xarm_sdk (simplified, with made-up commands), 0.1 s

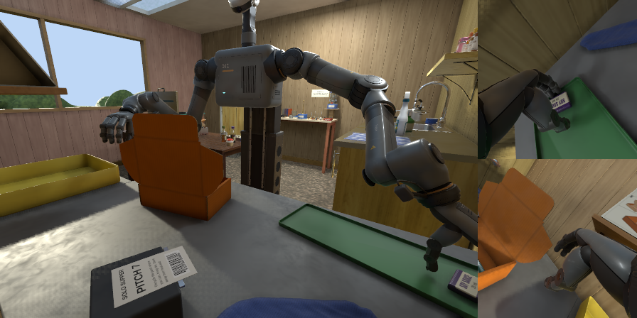R 570 -183 192, 41 29 -87, 71 50 50, 60, tips 17 9 123, 27 85 124, 6 86 125, -16 85 121. L 476 697 27, 1 -1 -100, -26 -97 1, 60, tips 17 -9 123, 27 -85 124, 6 -85 124, -16 -86 121. Base. Camera 966 524 339, -82 -51 -27, -53 85 1
right.set_servo_cartesian([569.5, -182.6, 192.1, 150.0, 0.0, 125.0])
right.set_gripper_position(532)
right.move_thumb(16.7, 8.8, 123.3)
right.move_index(27.0, 85.0, 124.5)
right.move_middle(5.6, 85.8, 125.0)
right.move_ring(-16.0, 85.2, 121.0)
left.set_servo_cartesian([476.5, 696.8, 27.2, 179.7, -0.7, -15.0])
left.set_gripper_position(530)
left.move_thumb(16.5, -8.6, 123.4)
left.move_index(27.0, -84.6, 124.4)
left.move_middle(5.6, -85.2, 124.4)
left.move_ring(-16.0, -85.5, 120.9)
base.move(0.0, 0.0, 0.0)

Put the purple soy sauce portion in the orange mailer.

right.set_servo_cartesian([569.6, -182.7, 192.1, 150.0, 0.0, 125.0])
right.move_thumb(16.1, 8.5, 123.6)
right.move_index(27.1, 85.0, 124.4)
right.move_middle(5.6, 86.1, 125.2)
right.move_ring(-16.1, 85.5, 121.0)
left.set_servo_cartesian([475.3, 692.0, 23.0, 179.6, -0.6, -15.0])
left.set_gripper_position(533)
left.move_thumb(16.4, -8.7, 123.4)
left.move_index(27.3, -84.4, 124.4)
left.move_middle(5.6, -85.4, 124.4)
left.move_ring(-16.5, -85.5, 120.9)
base.move(0.1, 0.0, 0.0)
